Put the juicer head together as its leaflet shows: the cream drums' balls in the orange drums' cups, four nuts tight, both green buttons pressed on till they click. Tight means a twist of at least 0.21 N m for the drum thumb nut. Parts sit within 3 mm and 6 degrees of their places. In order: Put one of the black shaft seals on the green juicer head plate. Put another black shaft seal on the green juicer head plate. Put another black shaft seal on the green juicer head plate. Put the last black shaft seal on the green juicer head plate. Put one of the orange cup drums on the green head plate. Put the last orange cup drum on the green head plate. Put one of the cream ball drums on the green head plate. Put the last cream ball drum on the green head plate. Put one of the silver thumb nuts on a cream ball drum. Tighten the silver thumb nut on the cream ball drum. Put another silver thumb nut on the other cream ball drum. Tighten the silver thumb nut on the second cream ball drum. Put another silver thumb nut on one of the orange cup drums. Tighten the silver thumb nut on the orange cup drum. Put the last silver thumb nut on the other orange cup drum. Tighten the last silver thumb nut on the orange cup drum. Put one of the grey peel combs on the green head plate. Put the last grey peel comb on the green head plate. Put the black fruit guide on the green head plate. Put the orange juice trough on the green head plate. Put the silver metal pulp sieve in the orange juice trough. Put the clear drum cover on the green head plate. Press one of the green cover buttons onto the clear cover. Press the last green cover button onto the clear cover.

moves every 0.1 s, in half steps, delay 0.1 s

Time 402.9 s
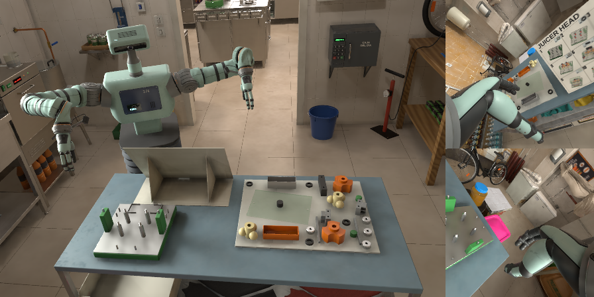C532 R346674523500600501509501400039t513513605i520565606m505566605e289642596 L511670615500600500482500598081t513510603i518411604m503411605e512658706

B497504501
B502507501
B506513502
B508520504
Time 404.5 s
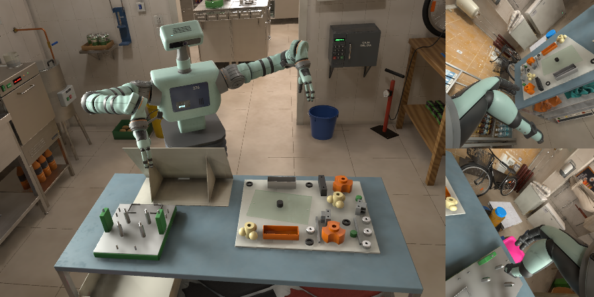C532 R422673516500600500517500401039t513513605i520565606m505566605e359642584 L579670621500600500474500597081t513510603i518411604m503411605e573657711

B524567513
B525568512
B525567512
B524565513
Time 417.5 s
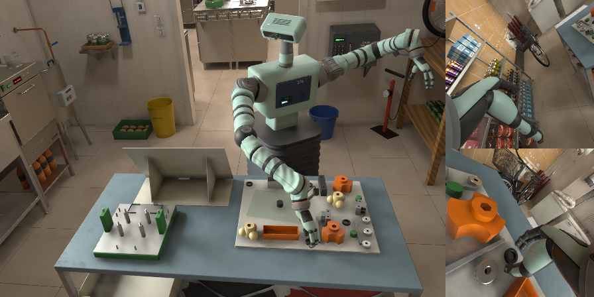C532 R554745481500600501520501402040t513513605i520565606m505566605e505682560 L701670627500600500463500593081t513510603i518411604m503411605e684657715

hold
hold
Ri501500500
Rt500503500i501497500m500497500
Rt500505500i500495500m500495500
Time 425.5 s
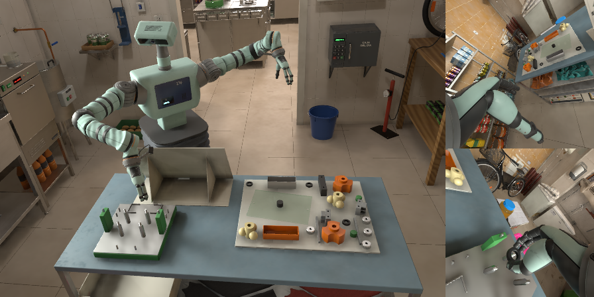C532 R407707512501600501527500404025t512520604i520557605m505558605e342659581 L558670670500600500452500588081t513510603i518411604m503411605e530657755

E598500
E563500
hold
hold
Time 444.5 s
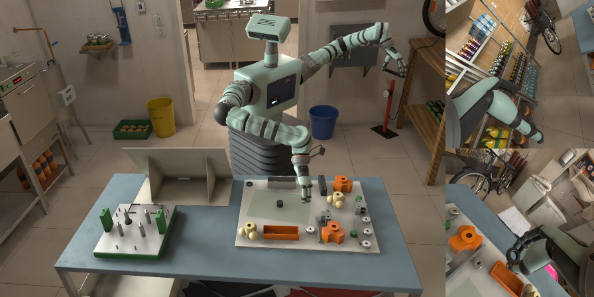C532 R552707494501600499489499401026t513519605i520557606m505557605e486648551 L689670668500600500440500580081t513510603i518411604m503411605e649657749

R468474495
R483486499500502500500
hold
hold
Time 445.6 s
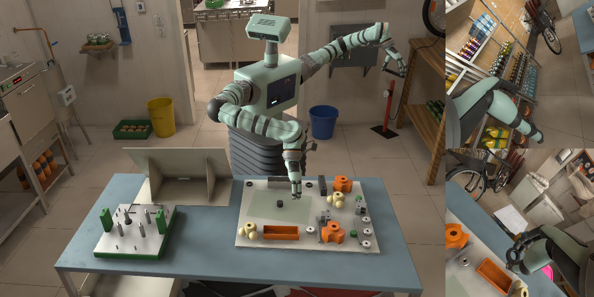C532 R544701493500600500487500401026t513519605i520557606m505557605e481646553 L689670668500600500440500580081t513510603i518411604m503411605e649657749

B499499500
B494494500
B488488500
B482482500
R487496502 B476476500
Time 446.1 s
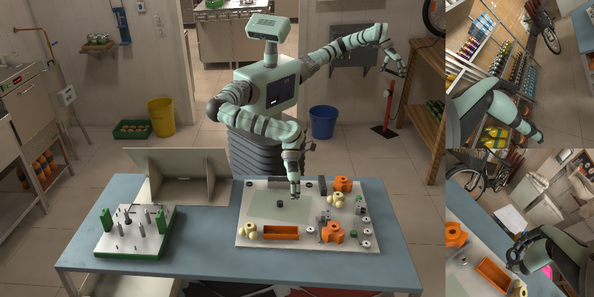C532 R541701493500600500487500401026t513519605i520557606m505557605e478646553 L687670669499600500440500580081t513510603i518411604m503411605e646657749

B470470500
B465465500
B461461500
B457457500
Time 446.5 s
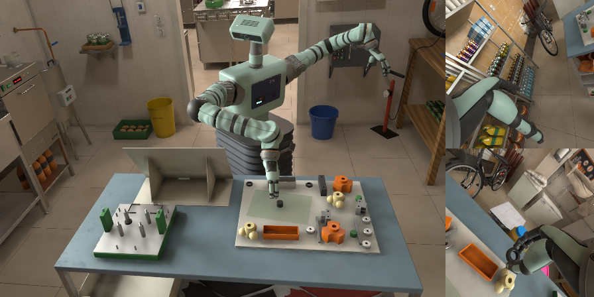C532 R525701495500600500487500401026t513519605i520557606m505557605e460646556 L670670671500600500440500580081t513510603i518411604m503411605e628657752

B455454499
B453452499
B452451500
B452451500
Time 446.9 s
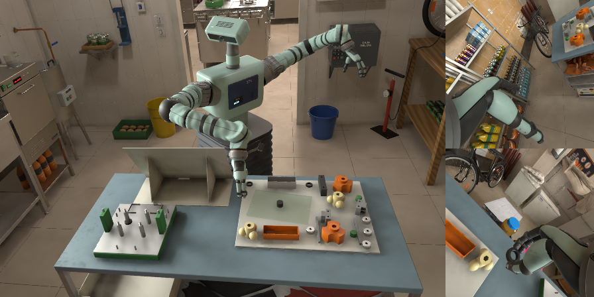C532 R498701499500600500487500401026t513519605i520557606m505557605e432646560 L643670674500600500440500580081t513510603i518411604m503411605e600657755

B452452500
B453454500
B456456500
B460459500
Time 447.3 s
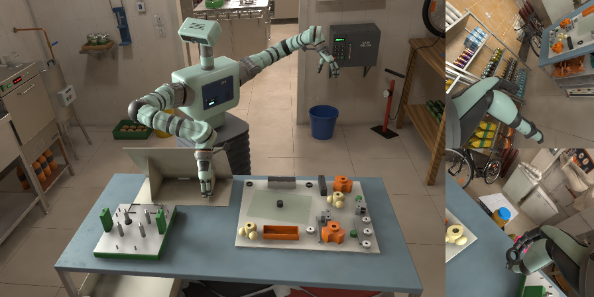C532 R465701504501600500487500401026t513519605i520557606m505557605e403646564 L610669679500600500440500580081t513510603i518411604m503411605e571657760

B463463500
B467468499
B473473499
B479478500
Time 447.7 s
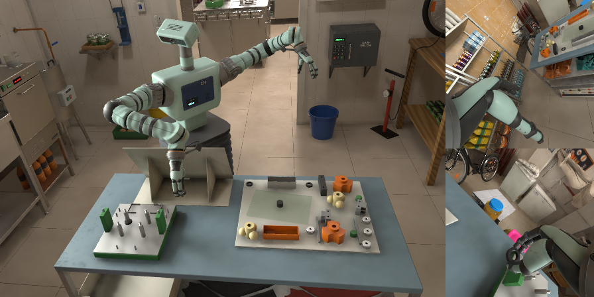C532 R441701507501600500487500401026t513519605i520557606m505557605e380646567 L586669682500600500440500580081t513510603i518411604m503411605e548657763

B485484500
B491491500
hold
hold
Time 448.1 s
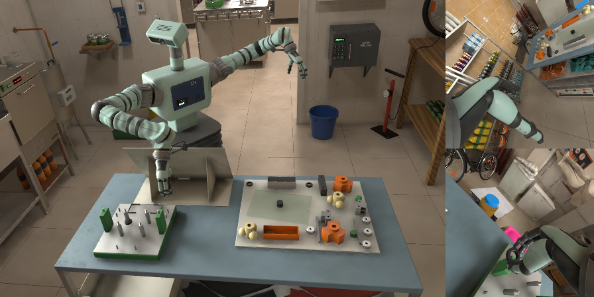C532 R431701508501600500486500401026t513519605i520557606m505557605e370646569 L576669683500600500440501580081t513510603i518411604m503411605e538657764

hold
Rt499503499m500499500
hold
hold
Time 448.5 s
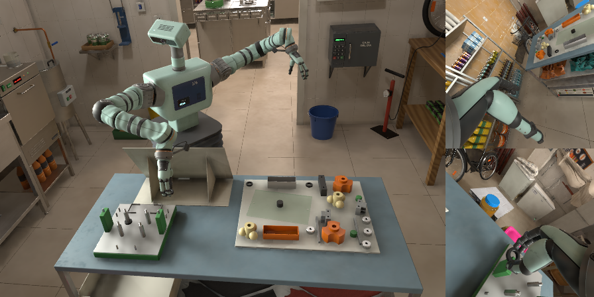C532 R432701508500600500487500401026t513519605i520557606m505557605e370646569 L577670683500600500440500580081t513510603i518411604m503411605e538657764

hold
hold
hold
E504500
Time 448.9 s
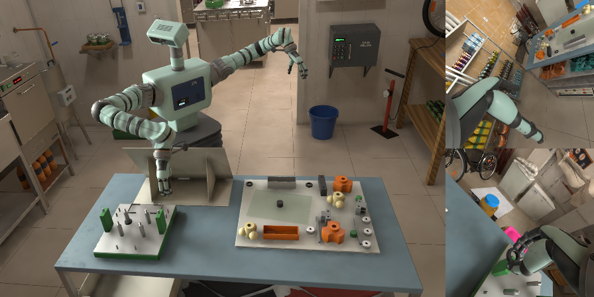C532 R431701508501600500486500401026t512519604i520557606m505557605e369646569 L576669684500600500440500580081t513510603i518411604m503411605e538657764

E523500
E554500
E587500
E611500
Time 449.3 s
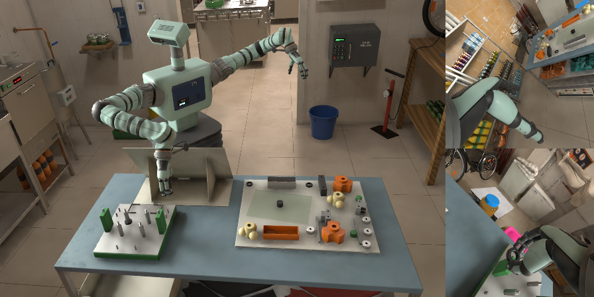C532 R432701508500600500486500401026t512519604i520557606m505557605e369646569 L577670683500600500440500580081t513510603i518411604m503411605e538657764

Rt501503500 E620500
E611500
E585500
hold
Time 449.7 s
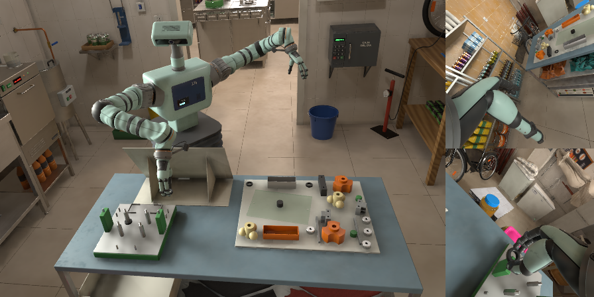C532 R431701508500600500486500401026t512519605i520557606m505557605e369646569 L577670683500600500440500580081t513510603i518411604m503411605e538657764

hold
hold
hold
hold
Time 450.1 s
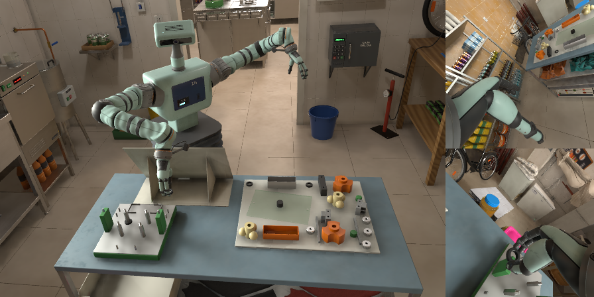C532 R431701508500600500486500401026t512519605i520557606m505557605e369646569 L577670684500600500440500580081t513510603i518411604m503411605e538657764

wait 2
R476504498500502500500
R452512494500504500500
R433518491500506500500
R421522487500508500500
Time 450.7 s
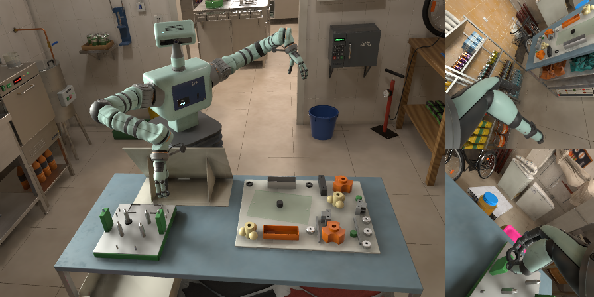C532 R427703508500600500485500401026t512519605i520557606m505557605e366646570 L577670683500600500440500580081t513510603i518411604m503411605e538657764

R413526486500508500500
R409526487500508500500
R407526487500508500500
R409526486500508500500
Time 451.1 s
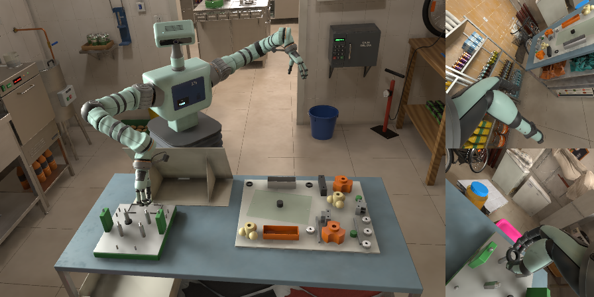C532 R411708505500600500480500402026t512519605i520557606m505557605e356648574 L577670683500600500440500580081t513510603i518411604m503411605e538657764

R415526486500508500500
R423526490500508500500
R436524492500508502500
R448522494
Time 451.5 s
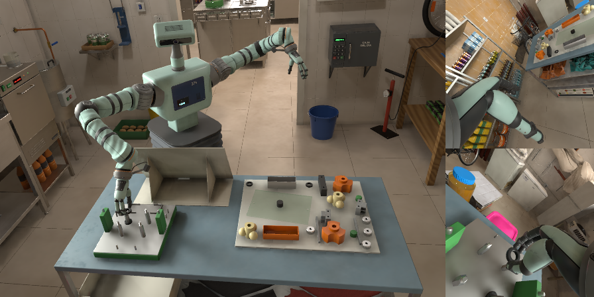C532 R390715501500600500474500404026t512519605i520557606m505557605e348649578 L577670683500600500440500580081t513510603i518411604m503411605e538657764

R464520496500504500500
R476516498
R488510500
R496504501
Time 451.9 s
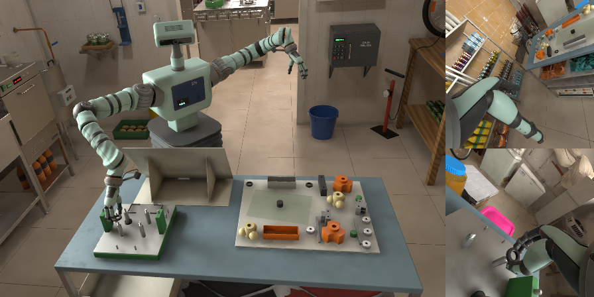C532 R382720500500600500470500405026t512519605i520557606m505557605e346650579 L577670683500600500440500580081t513510603i518411604m503411605e538657764

R500502502
hold
hold
hold
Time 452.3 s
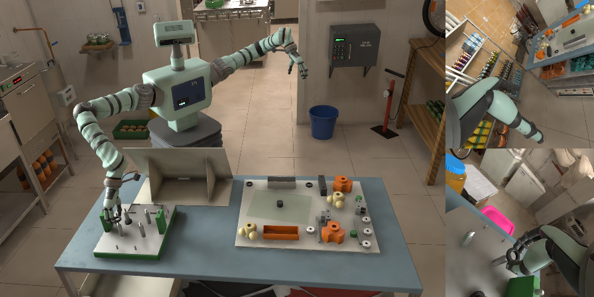C532 R381721500500600500470500405026t512519605i520557606m505557605e346651578 L577670683500600500440500580081t513510603i518411604m503411605e538657764

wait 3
R498502502
R498506500
R500510500
R500512502
R500514502
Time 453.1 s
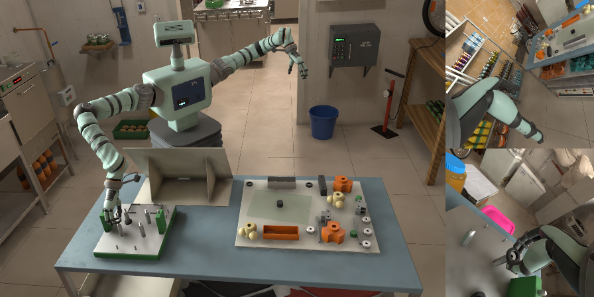C532 R381723499500600500470500405026t512519605i520557606m505557605e347652578 L577670683500600500440500580081t513510603i518411604m503411605e538657764

R498514502
R498514502
R498516502
R500520502
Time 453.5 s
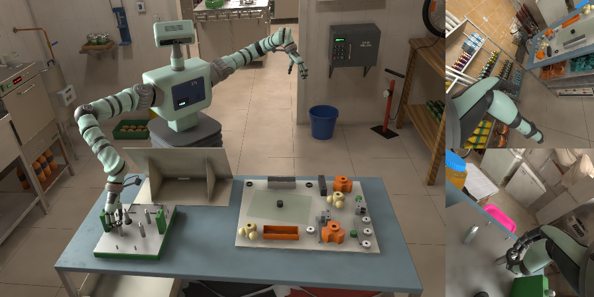C532 R381727499500600500470500405026t512519605i520557606m505557605e347653577 L577670683500600500440500580081t513510603i518411604m503411605e538657764

R500524502
R500528502
R498530502
R498530502
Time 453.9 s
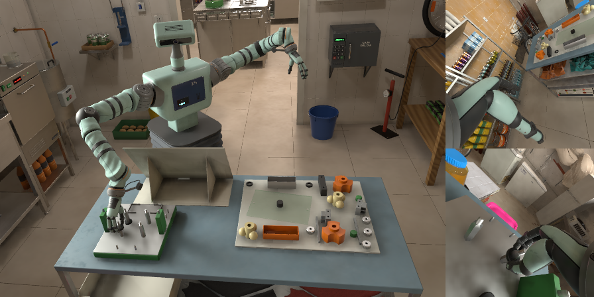C532 R381732499500600500470500405026t512519605i520557606m505557605e349656576 L577670683500600500440500580081t513510603i518411604m503411605e538657764

R500526502
R500518502
R500514502
R500508502
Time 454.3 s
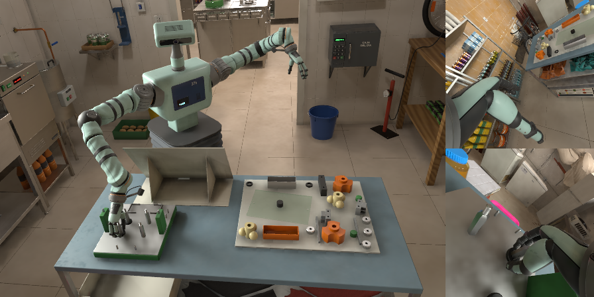C532 R381739499500600500470500405026t512519605i520557606m505557605e350659575 L577670683500600500440500580081t513510603i518411604m503411605e538657764

R498504502
hold
hold
hold
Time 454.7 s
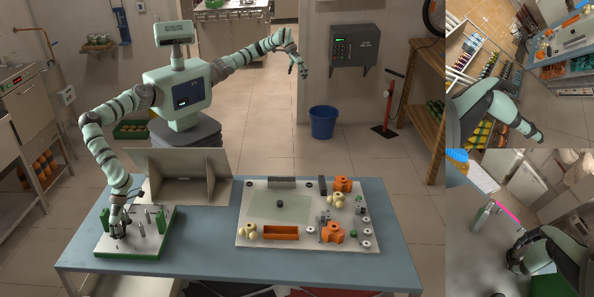C532 R381741499500600500470500405026t512519605i520557606m505557605e350660575 L577670683500600500440500580081t513510603i518411604m503411605e538657764

Rt501502500i500499500
Rt500501500i500499500m500499500
Rt500499500i500501500m500501500
Rt500498500i500502500m500502500
Rt500497500i500503500m500503500
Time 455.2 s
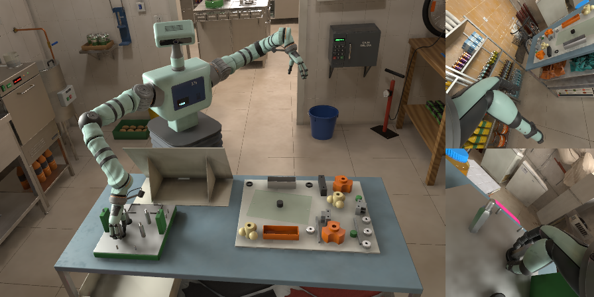C532 R381741499500600500470500405027t513518605i520558606m505557605e350660575 L577670683500600500440500580081t513510603i518411604m503411605e538657764

Rt500497500i500503500m500504500
Rt500495500i500507500m500507500
Rt500497500
hold
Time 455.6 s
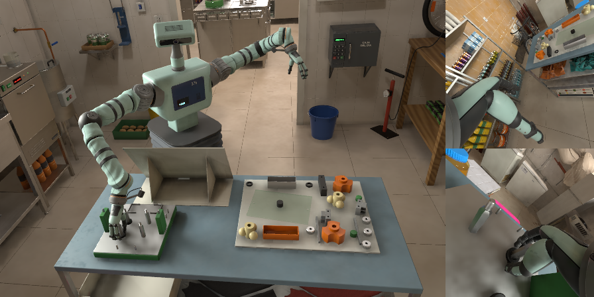C532 R381741499500600500470500405037t512514605i520563606m505563605e350660575 L577670683500600500440500580081t513510603i518411604m503411605e538657764

hold
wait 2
R500484502
R502460502
R507438505500498500500
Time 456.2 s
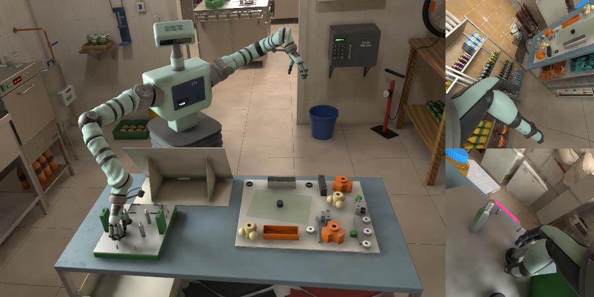C532 R381740499500600500470500405040t512513605i520566606m505565605e350659575 L577670683500600500440500580081t513510603i518411604m503411605e538657764

R517420511500494500500
R530414515500492500500
R547416522500492500500
R562428528500490500500
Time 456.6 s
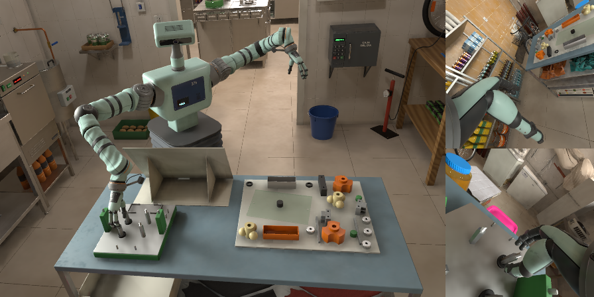C532 R385724501500600500474500404040t512513605i520566606m505565605e347652578 L576669683500600500440500580081t513510603i518411604m503411605e538657764

R576444534502490500500
R583456538502490500500e522484489
R589466540500490500500e529488484
R591470541500492500500e535490481
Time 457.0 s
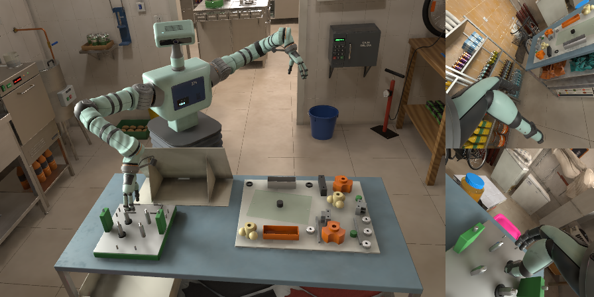C532 R401712508500600500481500402040t512513605i520566606m505565605e349648577 L577670683500600500440500580081t513510603i518411604m503411605e538657764

R589472540502492498500
R589472540502490498500
R589472540500490500500
R585474540500490500500
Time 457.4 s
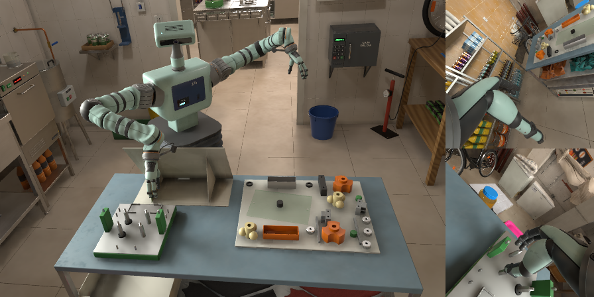C532 R421706517500600500488500401040t512513605i520566606m505565605e358646573 L577670683500600500440500580081t513510603i518411604m503411605e538657764

R581474537500492500500
R572476534500492500500
R560480528500492500500
R545484521
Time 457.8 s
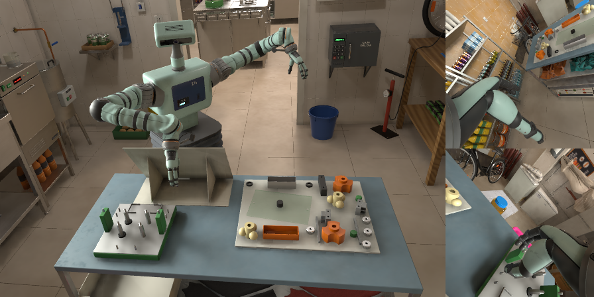C532 R439701525499600500494500400040t512513605i520566606m505565605e369644569 L577670683500600500440500580081t513510603i518411604m503411605e538657764

R532488515500496498500
R520492511
hold
hold
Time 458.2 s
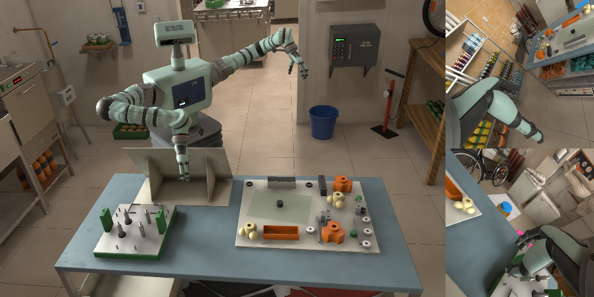C532 R447699529500600500497500400040t512513605i520566606m505565605e375643568 L577670684500600500440500580081t513510603i518411604m503411605e538657764

hold
hold
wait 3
B503502501
B511509506
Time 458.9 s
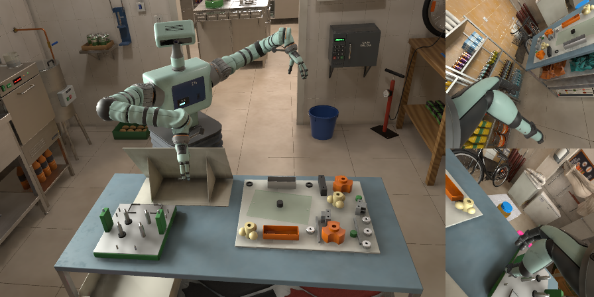C532 R447699529500600500497500400040t512513605i520566606m505565605e375643568 L577670684500600500440500580081t513510603i518411604m503411605e538657764

R500498500 B522518512
B532526517
B540532520
B544535523
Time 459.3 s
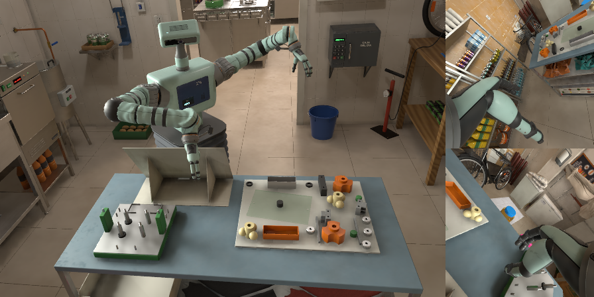C532 R461698527501600500501500400040t512513605i520566606m505565605e390643564 L585668686501600499438501578081t513510603i518411604m503411605e546657765

B545536523
B541533521
B533527518
B524520513
